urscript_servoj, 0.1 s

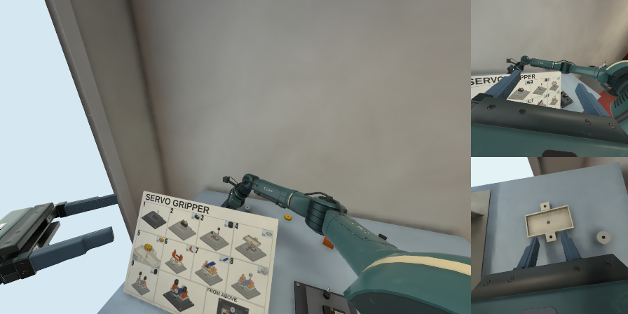R joints 62 38 -64 51 -82 56 -54, 654 -270 847, 38 49 -79, 79 -61 0, 42. L joints 37 38 -20 121 -70 57 -25, 400 49 1164, 9 -99 -7, -99 -9 12, 110. Torso joints 396. Base. Camera 111 -44 1360, 81 -44 -39, -48 -88 0
servoj([1.0851, 0.6588, -1.1254, 0.8925, -1.4232, 0.9768, -0.9388]) # right
rq_move(157) # right
servoj([0.6504, 0.6567, -0.3473, 2.1198, -1.2301, 1.0000, -0.4400]) # left
rq_move(0) # left
set_torso([0.396])
set_base([0.000, 0.000, 0.0000])

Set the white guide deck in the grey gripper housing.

servoj([1.0812, 0.6523, -1.1246, 0.8811, -1.4221, 0.9718, -0.9480]) # right
